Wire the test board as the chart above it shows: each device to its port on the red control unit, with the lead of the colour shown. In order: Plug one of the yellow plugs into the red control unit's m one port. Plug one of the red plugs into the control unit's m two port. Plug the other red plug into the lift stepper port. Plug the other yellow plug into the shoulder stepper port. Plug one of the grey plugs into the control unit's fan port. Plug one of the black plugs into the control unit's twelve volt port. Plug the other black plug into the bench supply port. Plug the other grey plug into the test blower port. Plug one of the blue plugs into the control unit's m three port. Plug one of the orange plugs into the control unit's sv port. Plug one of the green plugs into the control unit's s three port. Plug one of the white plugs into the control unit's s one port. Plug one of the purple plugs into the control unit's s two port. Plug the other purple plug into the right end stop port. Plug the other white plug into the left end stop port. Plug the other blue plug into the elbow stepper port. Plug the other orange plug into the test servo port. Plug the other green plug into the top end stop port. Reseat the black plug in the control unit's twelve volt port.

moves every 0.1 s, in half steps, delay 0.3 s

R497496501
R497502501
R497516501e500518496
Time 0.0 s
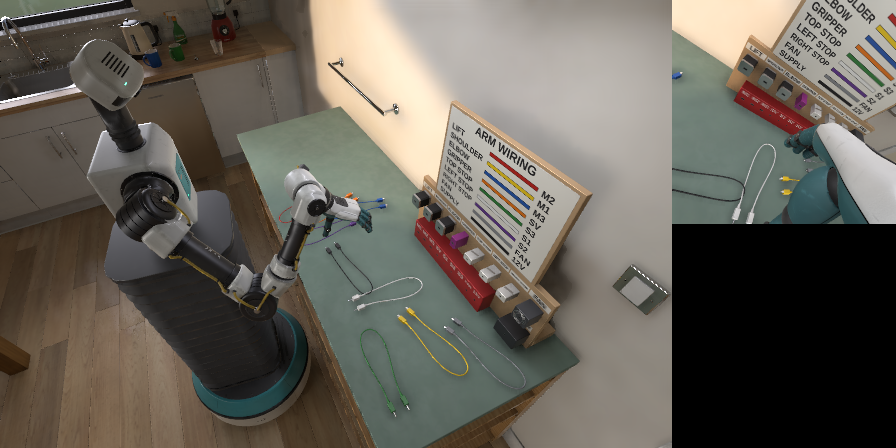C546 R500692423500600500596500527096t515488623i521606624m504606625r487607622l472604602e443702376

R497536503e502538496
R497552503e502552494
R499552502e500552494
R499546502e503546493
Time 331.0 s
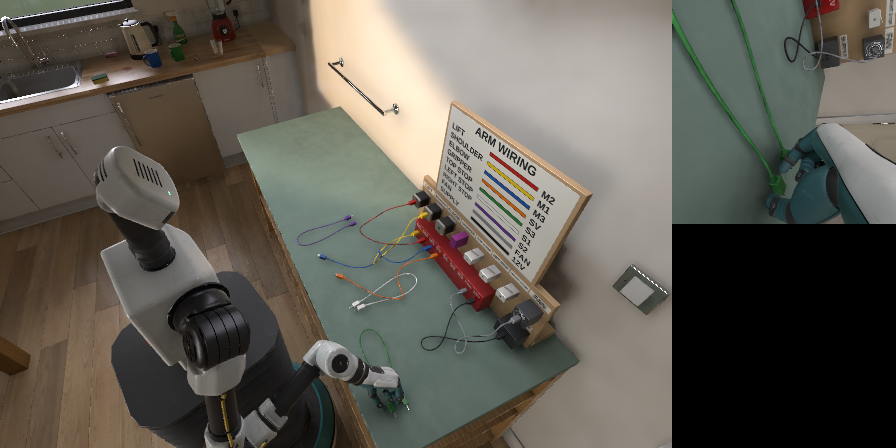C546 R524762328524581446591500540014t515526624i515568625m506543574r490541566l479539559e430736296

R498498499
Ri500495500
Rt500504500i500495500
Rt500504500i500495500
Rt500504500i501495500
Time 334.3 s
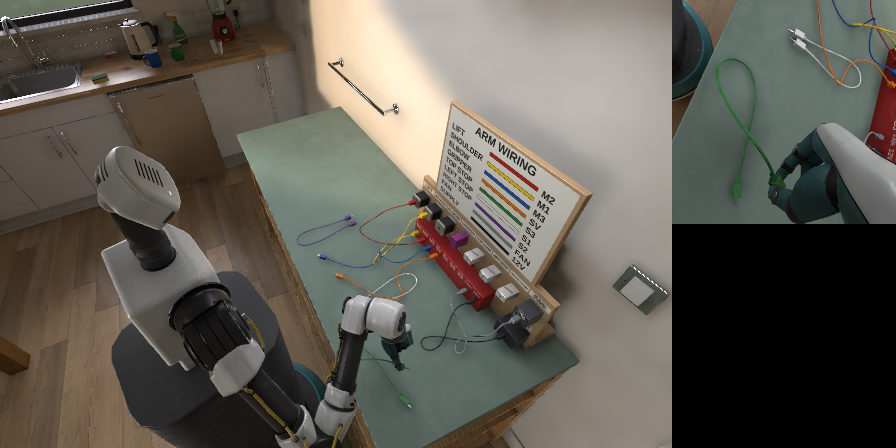C546 R532736348527586457485548587000t517536624i516557625m507545563r489543556l478541551e483723297

R527500559528444512500
R528502562531446509500
R528502562532446507500
R528504562535448504500
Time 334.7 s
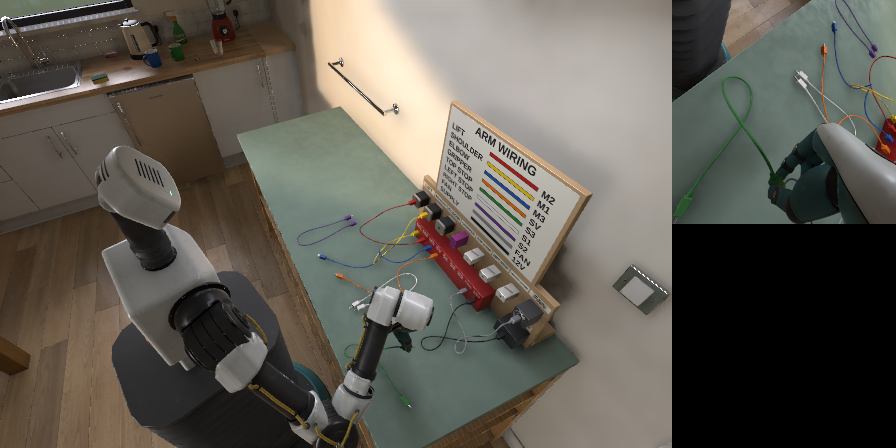C546 R538737360529593480450533580001t517536624i516557625m507545563r489543556l478541551e490721306

R529504564538450503500t502521491i504479491
R532510563539454499500t501513495i502487495m500500499l500501500
R538518564540456497500t500512496i502488496
R541534558536462496500
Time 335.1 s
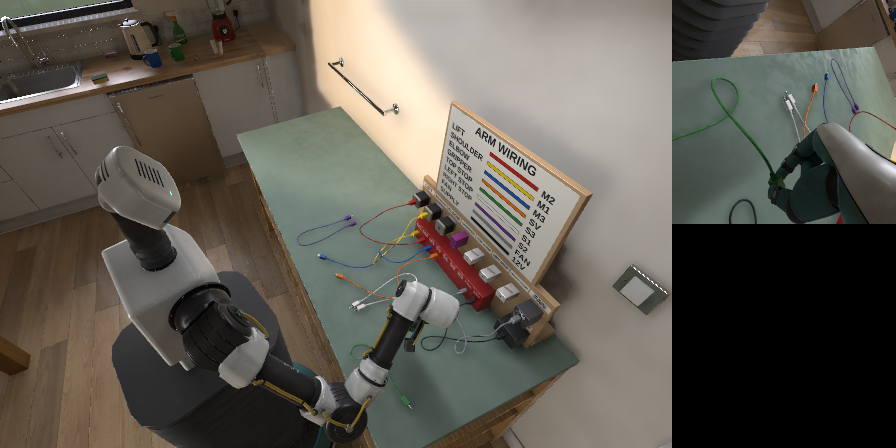C546 R545739375526595518419511558001t517535624i516557625m507545563r489543556l478541551e495720316

R543546553532470496500t501515495i503487495m500500501
R539558542526478496500t502518494i503483493
R527566529517486496500t502521492i503480491
R512566514508492497500t502523491i503477490
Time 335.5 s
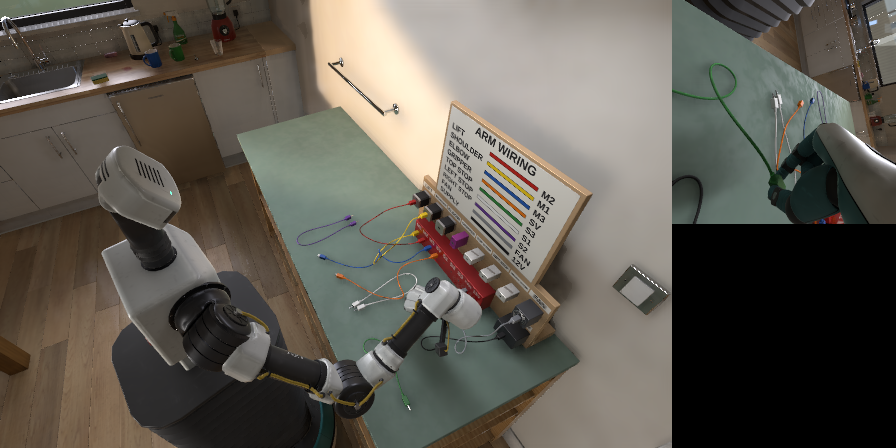C546 R554746389518586548406500535001t516535624i516558625m507545562r489543556l478542550e499717328

R500556504t503526489i505475488
R498538499t503529487i506473486
R496520500t503525489i504475488
R497506501t501517494i503483493m500500499
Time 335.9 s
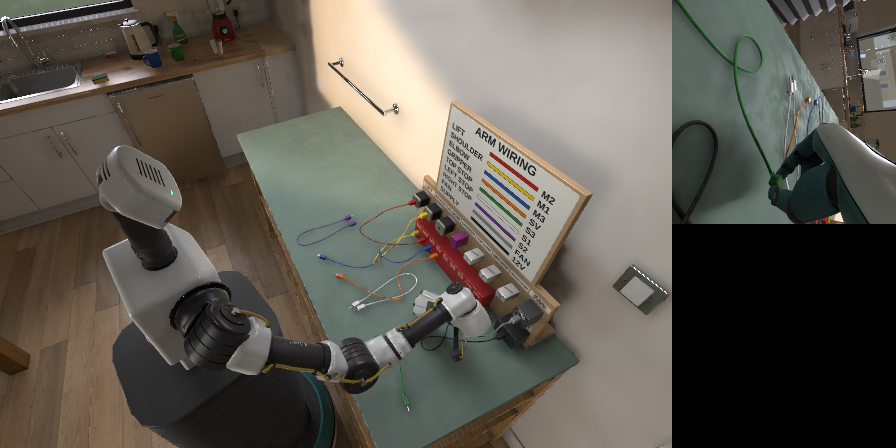C546 R558758393515581556404499528001t516535624i516557625m507545563r489543556l478542550e501714336

Rt501512496i502488495
R496500498t502515495i503485494
Rt502518493i503481492
Rt502521492i504478491m500500501
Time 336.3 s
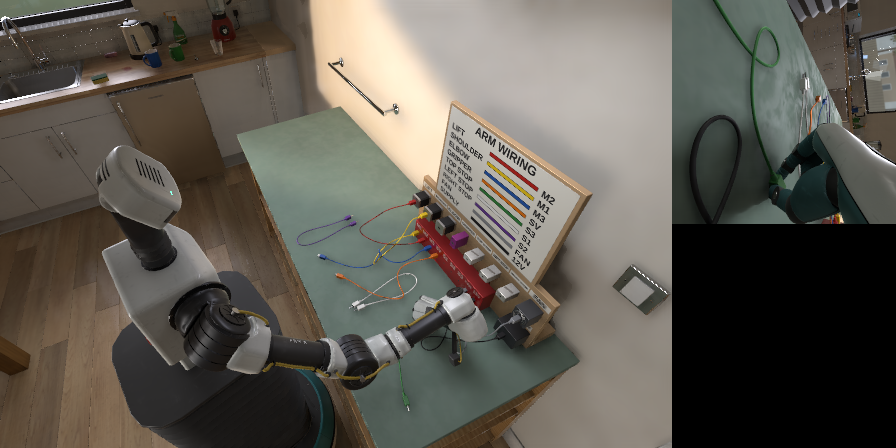C546 R558762393516581556404500528001t516536624i516557625m507545562r489543556l478542550e501714337

R497496501500500500500t503524490i505476489
hold
hold
hold
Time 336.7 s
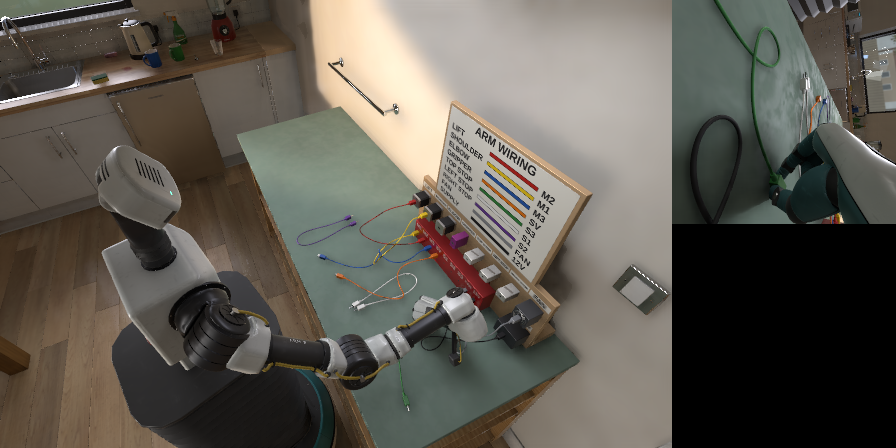C546 R558762393516581556404500528001t516536624i516558625m507545562r489543556l478542550e501714337

Rt502520492i504479491
Rt501509497i502491497
Rt500499500i500501500
Rt500497500i500503500
Rt500496500i499505500
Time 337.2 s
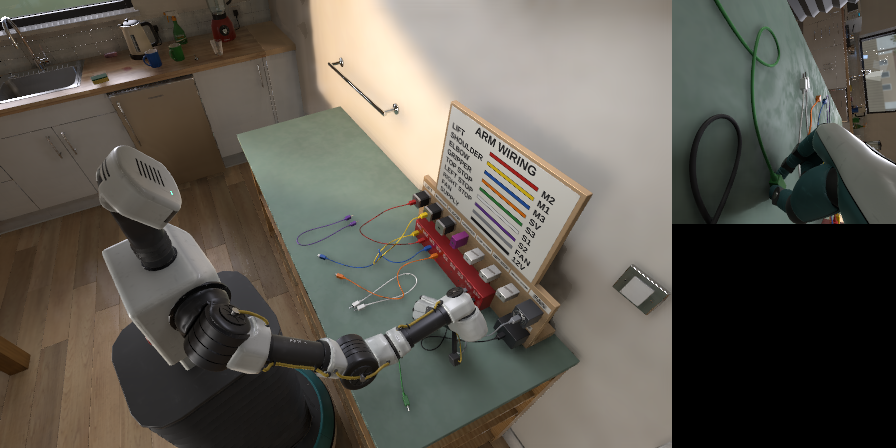C546 R558762393516581556404499528001t516535624i516558625m507545563r489543556l478542550e501714337

Rt500492500i499509500m500498503r500499504l500500502
Rt500492500i499509500m500499503l500499504
Ri500505500m500499507r500498507l501497506
Ri500501500m500501505l502496504
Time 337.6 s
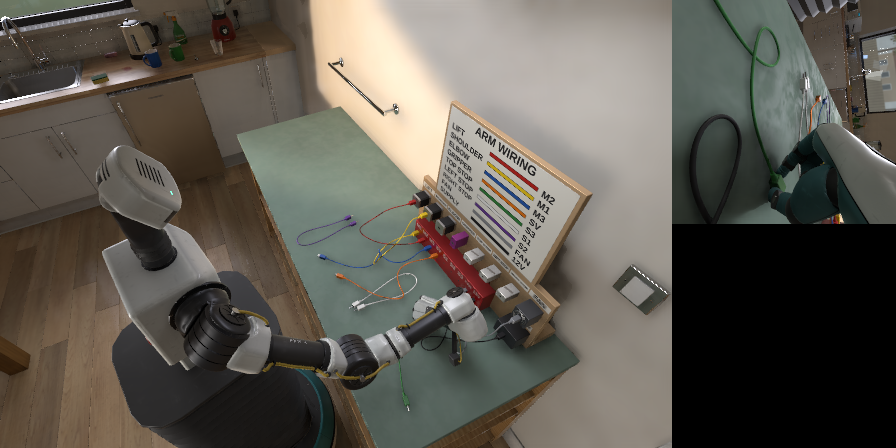C546 R558762393516581556404499528008t515531624i515563625m507545563r489543556l477542551e501714337

Rm500500504r500500503l501498504
Rt500500501m500500502r500500502
Rm499500502r500500502l500500503
Rm499500502
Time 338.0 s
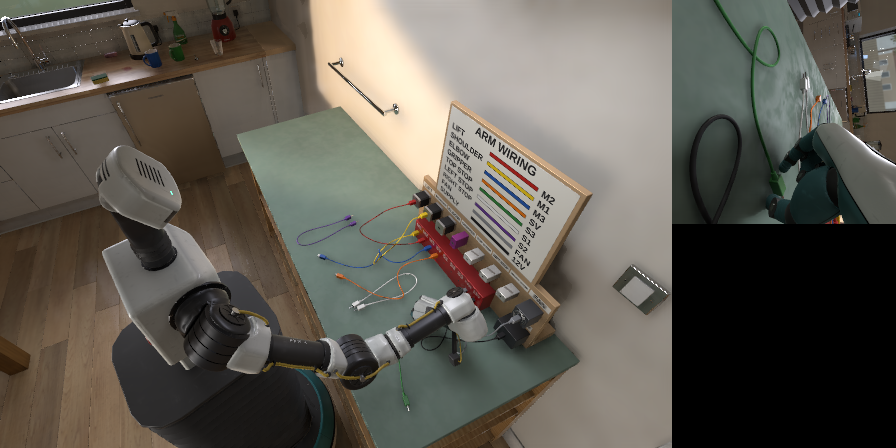C546 R558762393516581556404499528016t515525624i515568625m507544570r490541563l479539557e501714337

Rm500500502r500500502
Rm500500502r500499501
Rm500500502
Rm500500502
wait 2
Rt500500499
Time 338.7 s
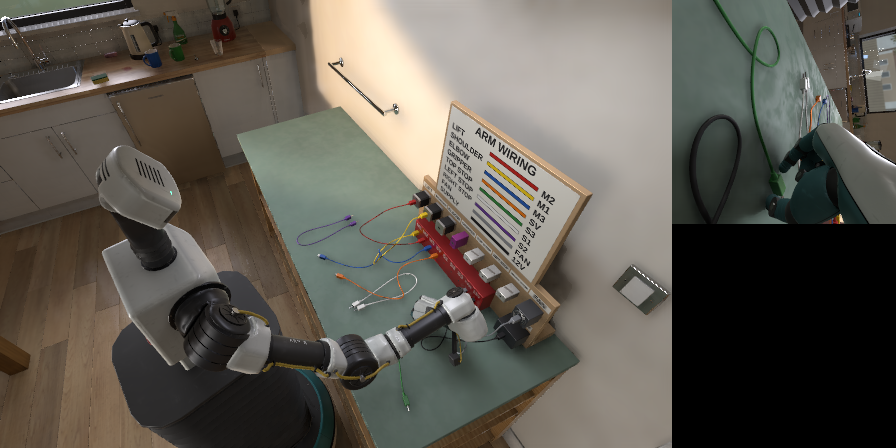C546 R558762393516581556404500529015t515525625i515568625m506543574r490540566l478539560e501714337

R496496498
R494496498
hold
Rt500500501
Rt500501500i500497499
Rt501507499i501492498m500500498r500501498l501501498
R497494501t500501500i499500500m500501500r501500500l501501500
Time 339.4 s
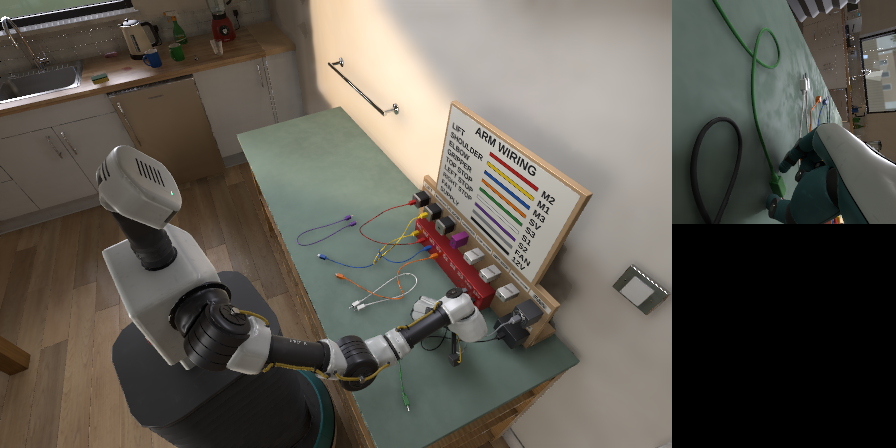C546 R558762393516581556404499528014t515526624i515567625m506543574r490540566l478539560e500715336

R496486500t500499501i500502501r500500501
R496472498i499504501m500500501l500500501
R497454497498502499500t500498500
R497444497493508501500
R497442497485518505500
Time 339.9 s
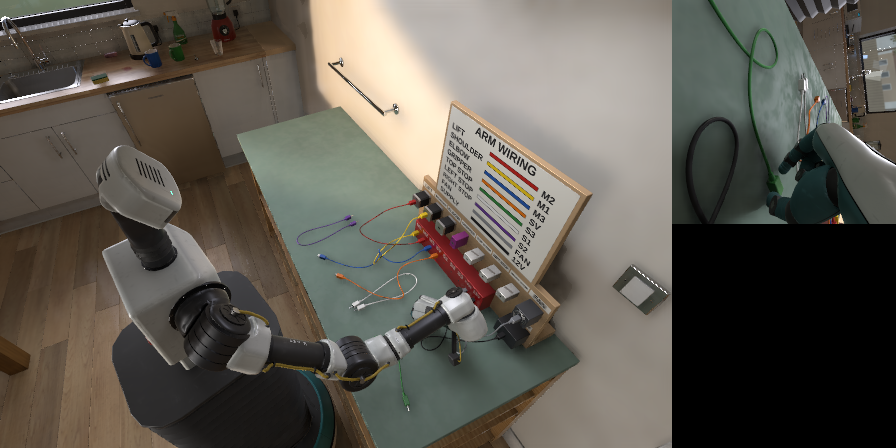C546 R558759393516581556404499528014t515526625i515567625m506544574r490540566l479539560e500715336

R498450495477528508500
R499462493469538511500
R499470491464546513500
R499474491465548511500
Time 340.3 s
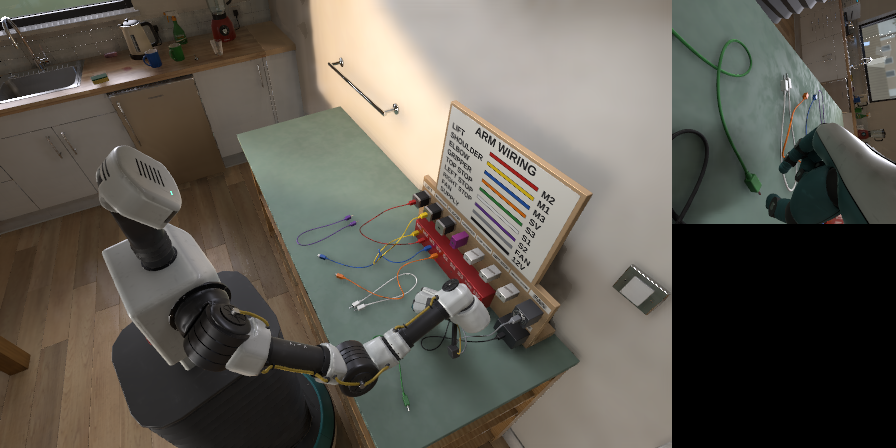C546 R558749391520587546408500539014t515526624i515567625m506544574r490540566l479539560e500715333

R499474491467552510500
R499474493470554509500
R499476491473556508500
R499478491477556508500
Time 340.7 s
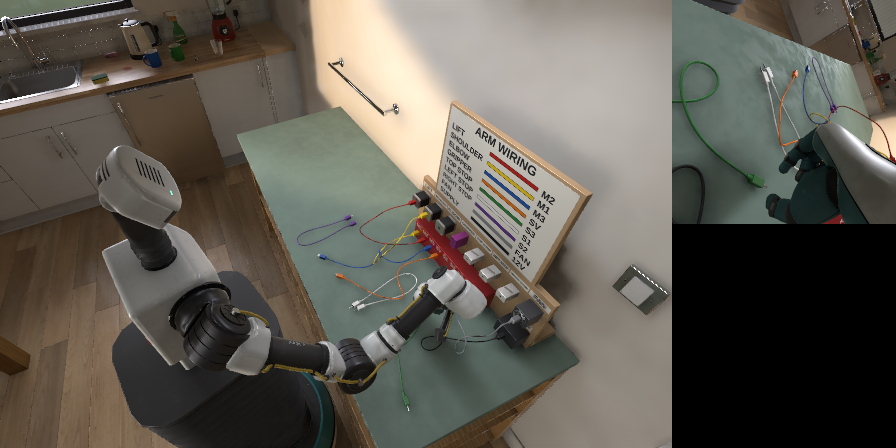C546 R559744388522596516426506568015t515526624i515567625m506544574r490540566l479539560e499716336

R499478491480558507500
R499478491481558505500
R499478491483560504500
R499478493488562503500
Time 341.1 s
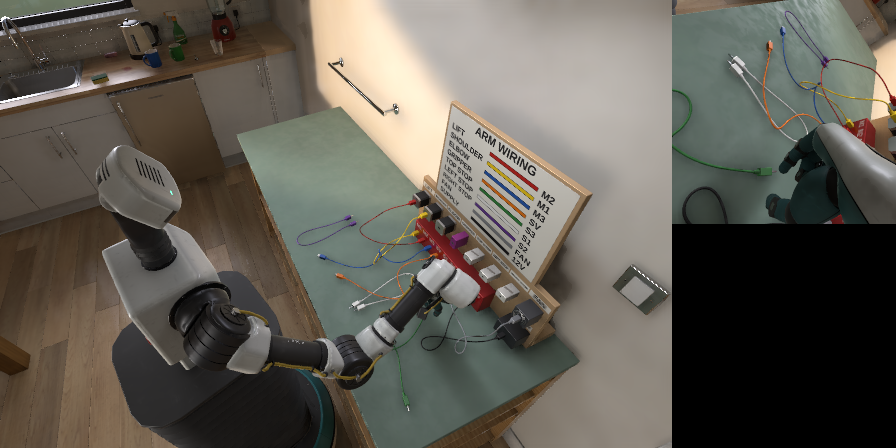C546 R559740385516598489463517591015t515526624i515567625m506544574r490540566l479539560e498717339

R500478494490560502500
R501476492493560501500
R499474491496562500500
R499472491498562499500
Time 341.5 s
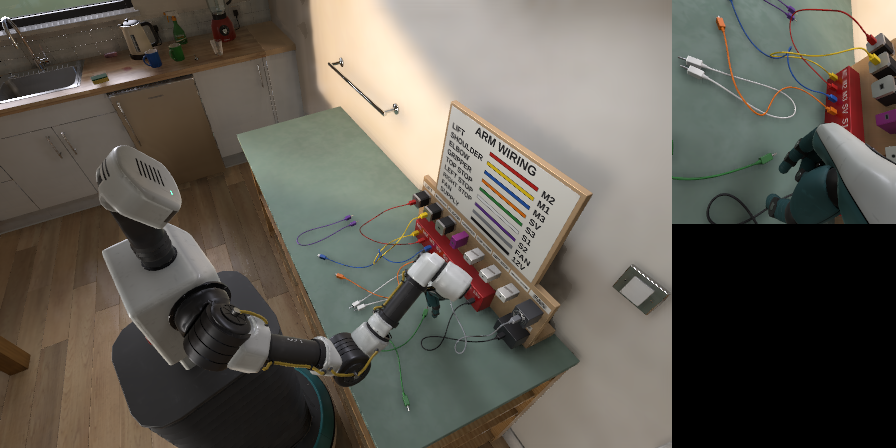C546 R559736383505597475504524597015t515526624i515567625m506544574r490540566l479539560e496719341

R499472491501562498500
R499472491503562497500
R499472491506562496500
R499470491509560495500
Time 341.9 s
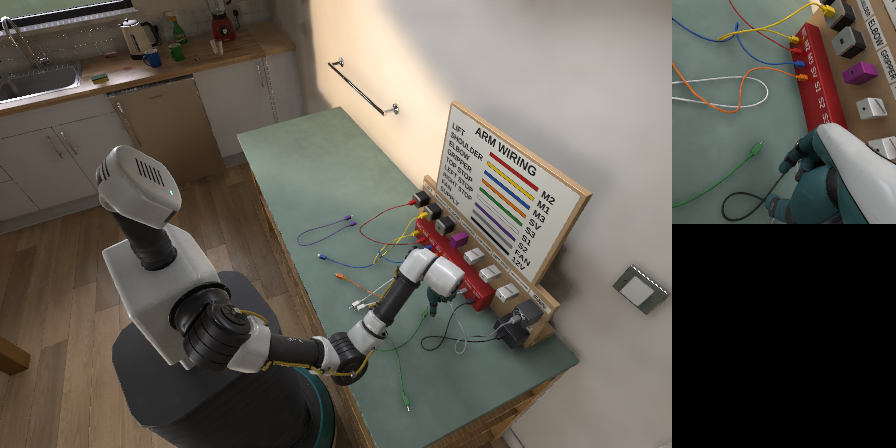C546 R559732381495597475541525588015t515526624i515567625m506544574r490540566l479539560e494720341

R500470489511560494500
R500470489513560495500
R499470491516558494500
R498470490518558493500
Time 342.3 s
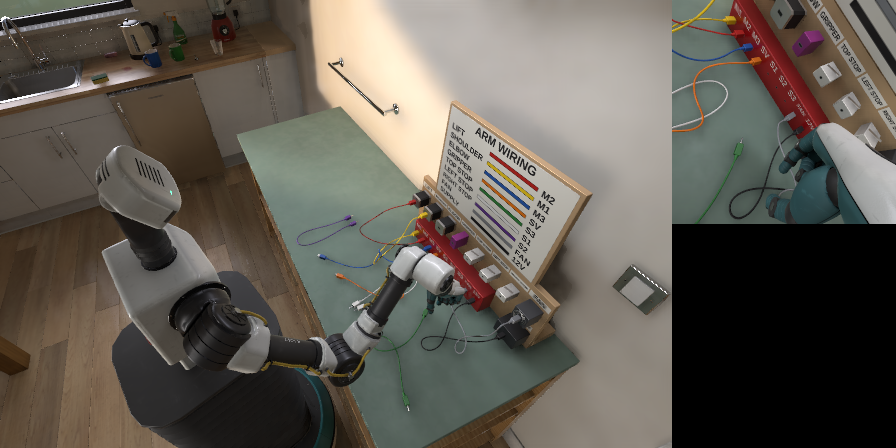C546 R559726379489598487579517559015t515526624i515567625m506544574r490540566l479539560e492722341

R498470488520558493500
R499470487521556491500
R499470487524556490500
R497470488526556489500
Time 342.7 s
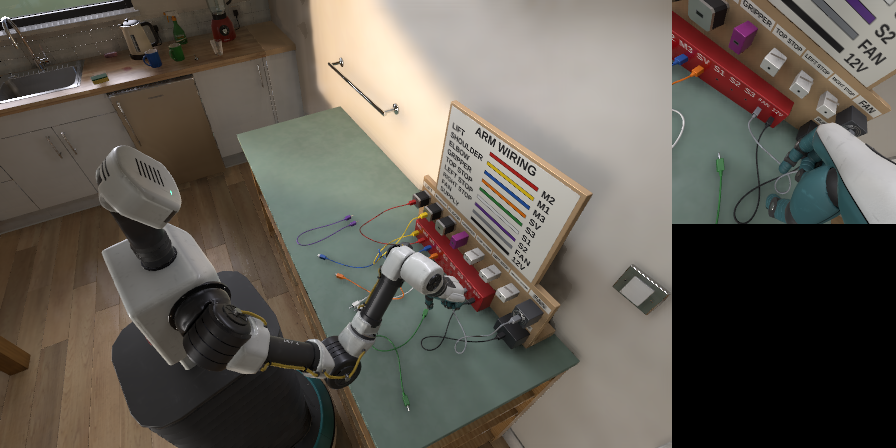C546 R560721378491600502596508528015t515526624i515567625m506544574r490540566l479539560e490724341

R496474490523546492500
R496482494513526495500
hold
hold
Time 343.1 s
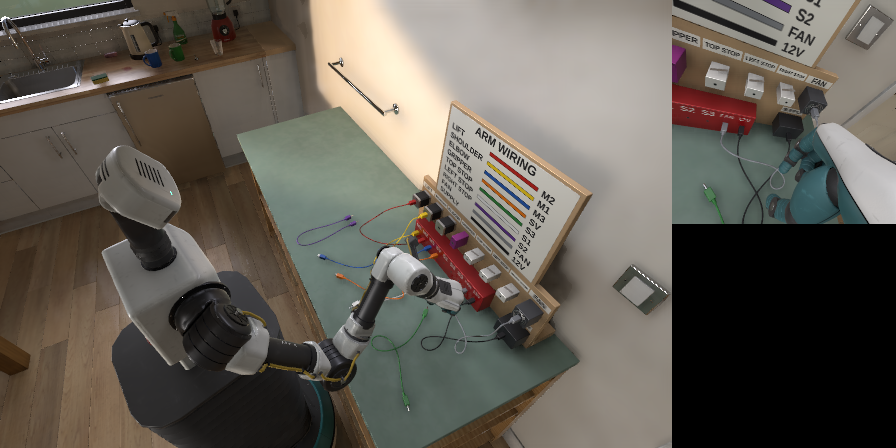C546 R560715376502598521600500490015t515526624i515567625m506544574r490540566l479539560e487726341

R498486495510520496500
R497474488523540492500
R495468485531550487500
R494468484532550485500
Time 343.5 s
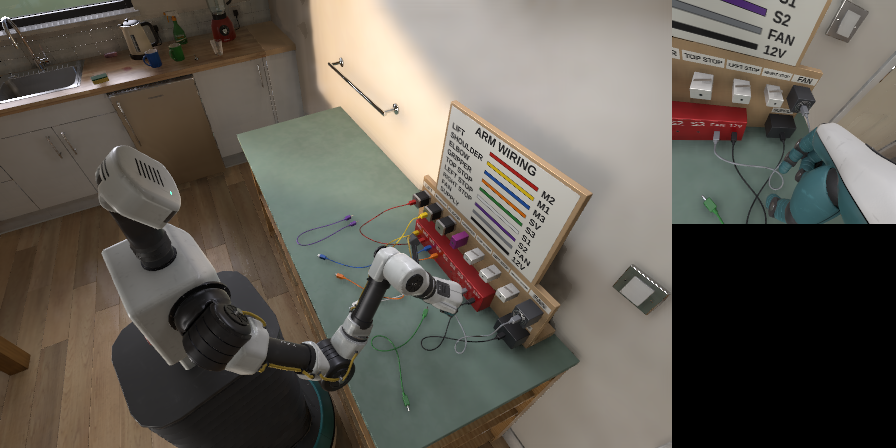C546 R560714375506597525598499482015t515526624i515567625m506544574r490540566l479539560e486727341

R494470484530548486500
R495474487529542488500
R495482491522530490500
R496488494514518493500
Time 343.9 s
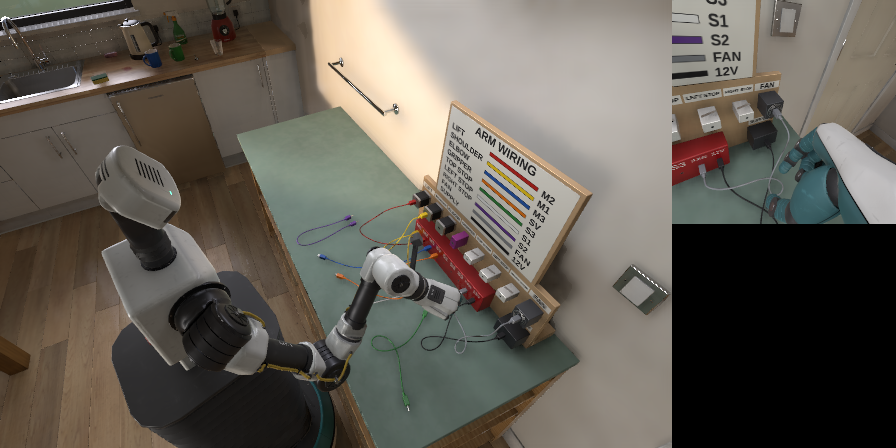C546 R561708372527588540586497448015t515526624i515567625m506544574r490540566l479539560e483729342

R496492498505510498500
hold
R497496501500500500500
hold
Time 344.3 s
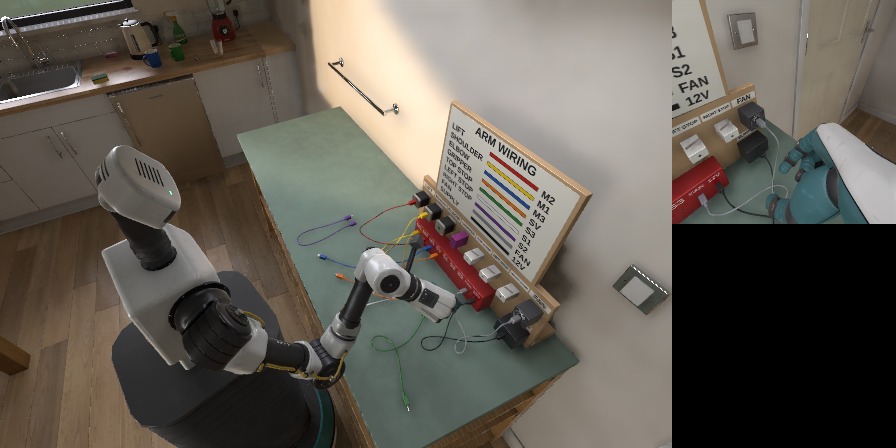C546 R561705371538581544576500435015t515526624i515567625m506544574r490540566l479539560e480730343

hold
B501502505
B502507519
B504513536
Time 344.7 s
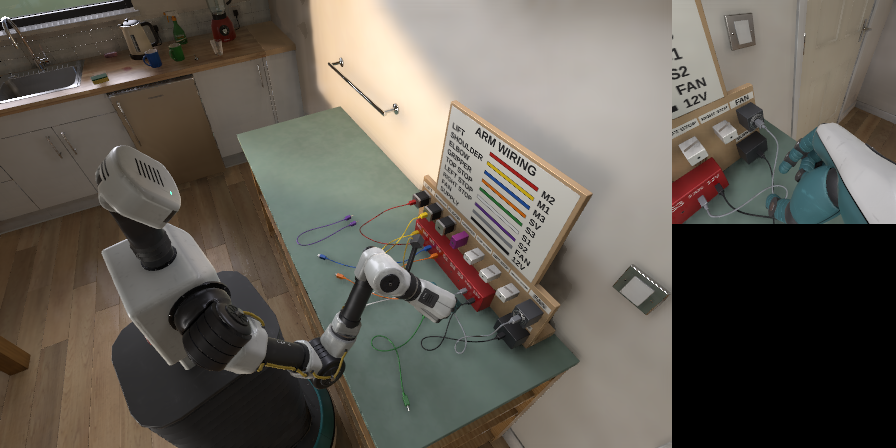C546 R561705371538581544576500435015t515526624i515567625m506544574r490540566l479539560e480730343

B505518549
B506521556
B505519553
B504515543
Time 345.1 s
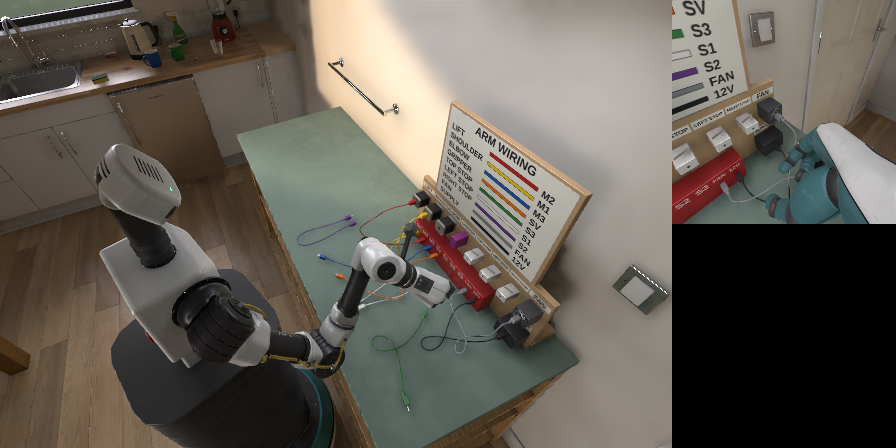C546 R556705395532581548583500445015t515526624i515567625m506544574r490540566l479539560e479730356

B503508524
hold
hold
hold
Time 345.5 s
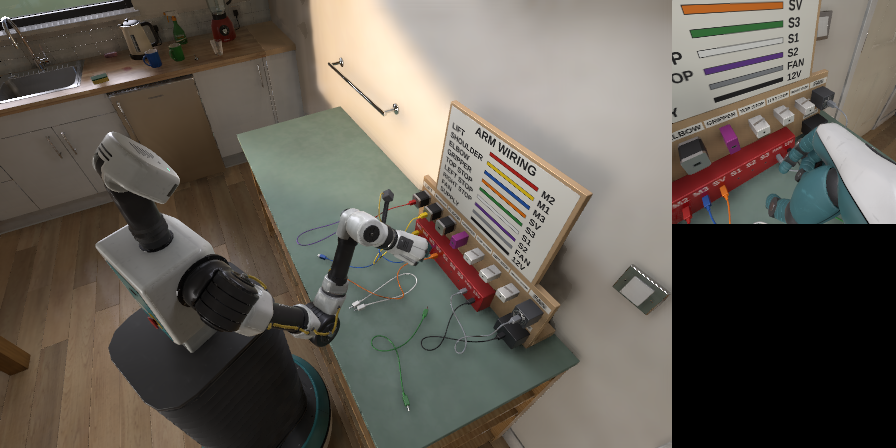C546 R549705416527582551589499453015t515526624i515567625m506544574r490540566l479539560e477730370

hold
hold
hold
hold
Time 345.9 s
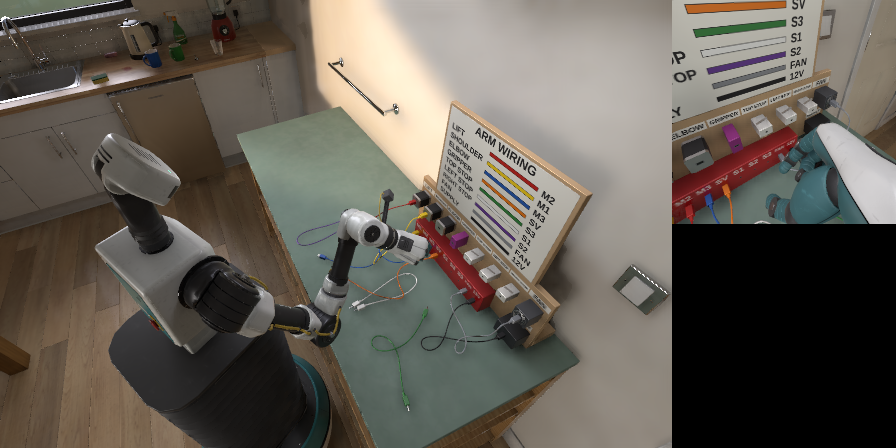C546 R550705415527581551589500454015t515526624i515567625m506544574r490540566l479539560e477730371

hold
R498506490
R498516480
R499536461
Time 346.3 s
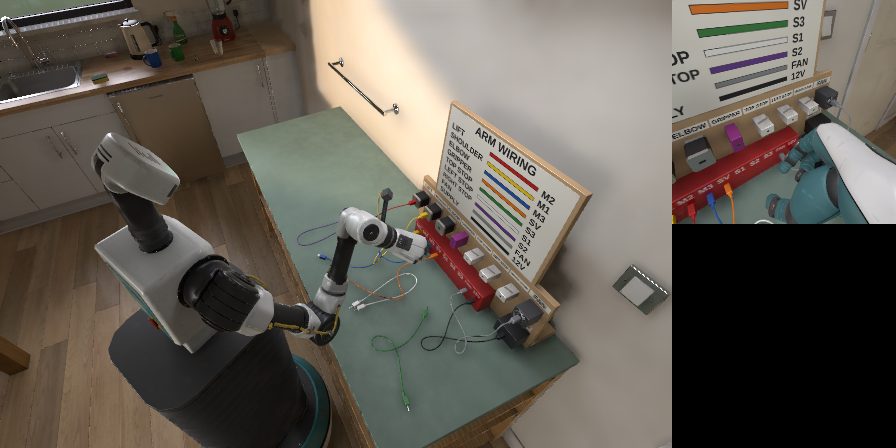C546 R550705415527581551589500454015t515526624i515567625m506544574r490540566l479539560e477730371

R503552442
R504566428
R505572422
R504576419503500499500
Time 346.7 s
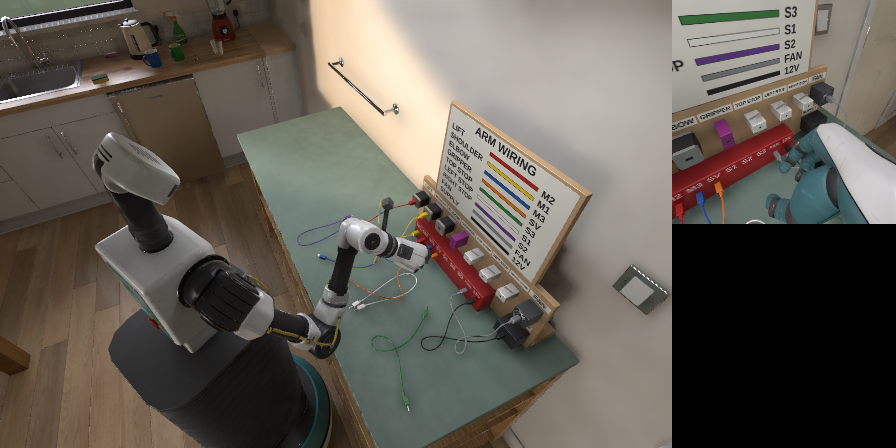C546 R550713408527581551588500453015t515526624i515567625m506544574r490540566l479539560e478733355

R502572423
R501562435
R500550448
R500536465
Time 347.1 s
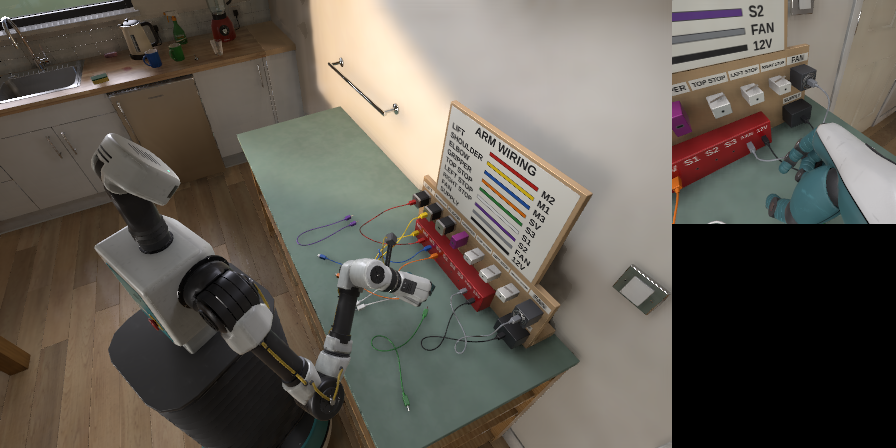C546 R551730390528581552588500453015t515526624i515567625m506544574r490540566l479539560e480725314

R499520482
R500508494
hold
hold
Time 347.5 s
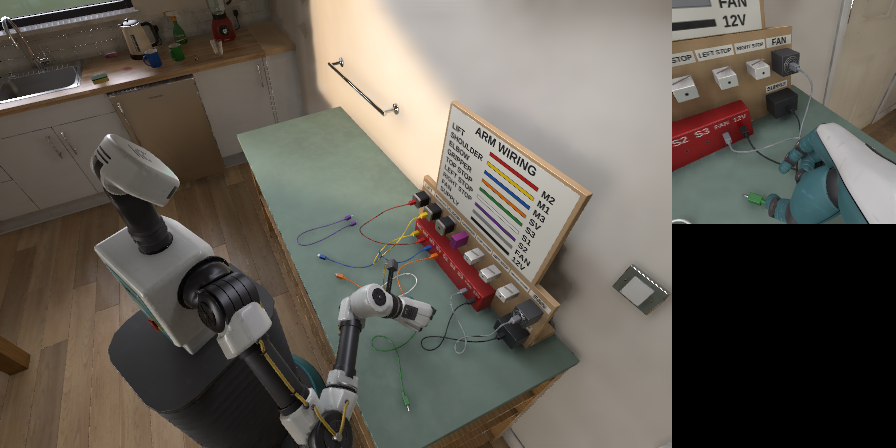C546 R551737383528581552589500453015t515526624i515567625m506544574r490540566l479539560e484708296

hold
hold
R498498504
R500500506
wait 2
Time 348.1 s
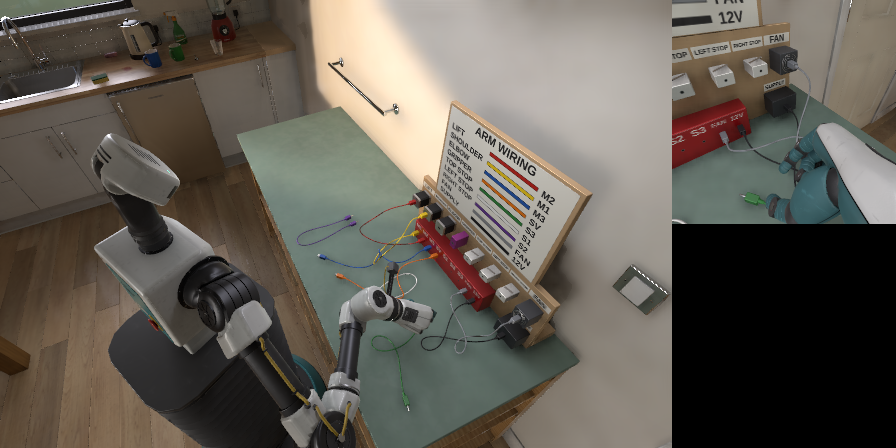C546 R551737382528581552589500453015t515526624i515567625m506544574r490540566l479539560e485706295

hold
R501506507
R505516513
R511534520
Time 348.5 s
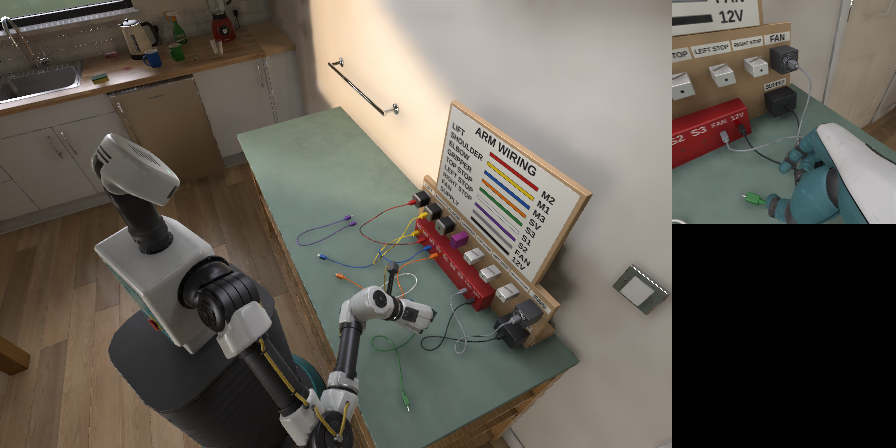C546 R551738383528581552588500453015t515526624i515567625m506544574r490540566l479539560e484708296

R517548527500498500500
R519560532
R518562534
R515558530500500500500
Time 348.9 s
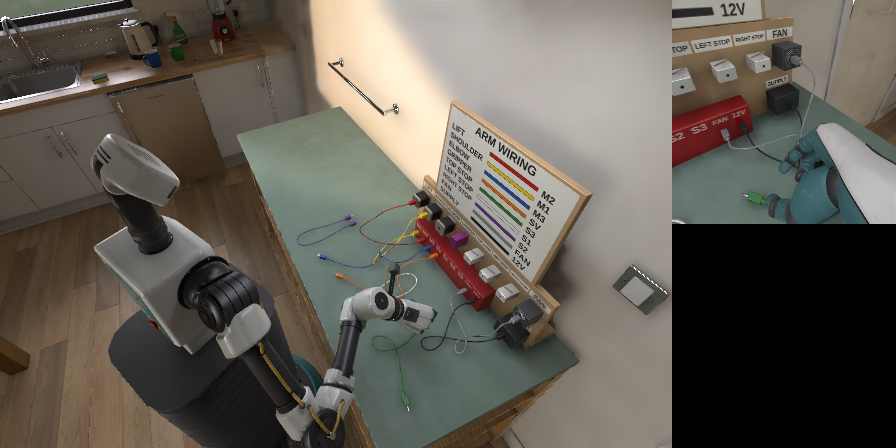C546 R554744386527581552589500454015t515526624i515567625m506544574r490540566l479539560e476722306

R512550523
R507538514
R503528508
R500518504
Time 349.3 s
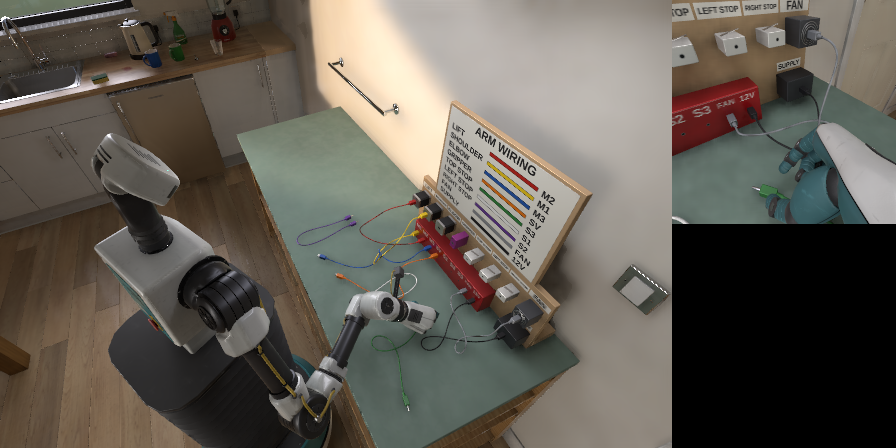C546 R558757392526581552589501455015t515526624i515567625m506544574r490540566l479539560e469733319

R499510502
hold
hold
hold
